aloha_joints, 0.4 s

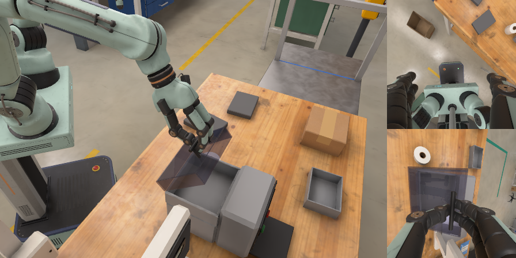R joints 10 7 -20 89 -43 54 10, 551 -654 301, 36 -36 -86, 61 -60 51, 0, tips 0 -8 176, 15 7 177, -15 7 177. L joints -45 26 1 63 -65 134 85, 450 -22 466, 0 0 -100, 0 -100 0, 152, tips 0 92 177, 15 -91 178, -15 -91 178. Torso joints 510. Camera 374 -1102 805, 25 68 -69, 95 -31 3
[-0.792, 0.453, 0.022, 1.093, -1.127, 2.344, 1.475, 1.00, 0.000, 0.092, 0.177, 0.015, -0.091, 0.178, -0.015, -0.091, 0.178, 0.174, 0.123, -0.348, 1.555, -0.744, 0.937, 0.180, 0.00, 0.000, -0.008, 0.176, 0.015, 0.007, 0.177, -0.015, 0.007, 0.177, 0.510]

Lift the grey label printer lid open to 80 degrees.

[-0.792, 0.452, 0.023, 1.095, -1.126, 2.340, 1.478, 1.00, 0.000, 0.092, 0.177, 0.015, -0.091, 0.178, -0.015, -0.091, 0.178, 0.102, -0.134, -0.281, 1.974, -1.207, 0.718, 0.760, 0.00, 0.000, -0.003, 0.174, 0.015, 0.004, 0.176, -0.015, 0.003, 0.176, 0.510]
